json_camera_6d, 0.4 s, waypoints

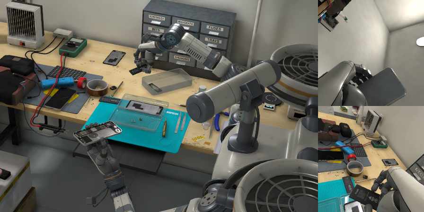R -69 -136 1923, -29 85 44, -53 -52 67, 18, tips 17 24 107, 17 68 109, 6 45 63, -10 43 56, -22 42 51. L -198 89 1604, 0 -82 -57, 62 45 -64, 65, tips 16 -7 124, 21 -87 125, 4 -87 125, -12 -87 121, -27 -83 109. Camera 1894, 6 -83 -56
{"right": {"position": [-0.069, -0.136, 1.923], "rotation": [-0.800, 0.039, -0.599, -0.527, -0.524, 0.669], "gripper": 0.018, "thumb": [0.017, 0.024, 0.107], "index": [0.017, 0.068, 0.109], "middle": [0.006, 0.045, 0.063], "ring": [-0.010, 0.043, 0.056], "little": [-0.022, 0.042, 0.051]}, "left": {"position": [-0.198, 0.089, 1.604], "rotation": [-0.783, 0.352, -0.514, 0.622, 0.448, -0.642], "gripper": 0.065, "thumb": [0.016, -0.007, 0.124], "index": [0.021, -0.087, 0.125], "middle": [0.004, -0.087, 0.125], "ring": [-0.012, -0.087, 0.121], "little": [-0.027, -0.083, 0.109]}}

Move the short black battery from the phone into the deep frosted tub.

{"right": {"position": [-0.019, -0.159, 2.018], "rotation": [-0.950, -0.164, -0.265, -0.115, -0.606, 0.787], "gripper": 0.003, "thumb": [0.017, 0.028, 0.105], "index": [0.018, 0.060, 0.106], "middle": [0.006, 0.045, 0.062], "ring": [-0.010, 0.043, 0.056], "little": [-0.022, 0.042, 0.051]}, "left": {"position": [-0.197, 0.089, 1.604], "rotation": [-0.783, 0.352, -0.513, 0.622, 0.448, -0.642], "gripper": 0.050, "thumb": [0.017, -0.044, 0.117], "index": [0.021, -0.066, 0.123], "middle": [0.004, -0.075, 0.123], "ring": [-0.012, -0.082, 0.121], "little": [-0.027, -0.083, 0.109]}}
